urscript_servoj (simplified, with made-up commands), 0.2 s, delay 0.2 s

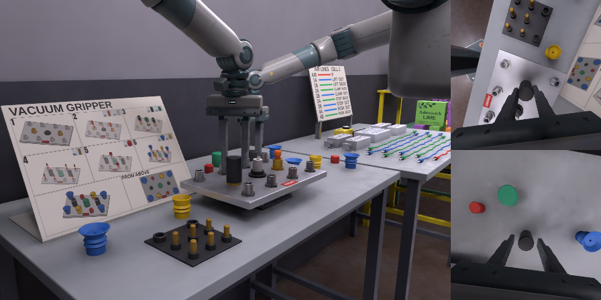R joints 82 30 -107 80 -94 69 -128, 675 -206 50, 0 0 -100, 0 -100 0, 62. L joints 101 28 -126 124 81 -59 -146, 468 125 115, 0 0 -100, 88 48 0, 38. Torso joints 821. Base. Camera -118 797 340, 66 -72 -21, -74 -68 0
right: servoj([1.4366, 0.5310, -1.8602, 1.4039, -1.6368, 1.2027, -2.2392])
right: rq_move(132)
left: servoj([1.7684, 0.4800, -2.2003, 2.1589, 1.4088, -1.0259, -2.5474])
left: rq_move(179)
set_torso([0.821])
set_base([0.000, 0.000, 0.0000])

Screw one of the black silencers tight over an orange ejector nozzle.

right: servoj([1.4359, 0.5295, -1.8596, 1.4006, -1.6353, 1.2030, -2.2415])
right: rq_move(187)
left: servoj([1.7694, 0.4824, -2.2012, 2.1600, 1.4100, -1.0260, -2.5583])
left: rq_move(136)
set_base([0.000, 0.000, -0.0001])
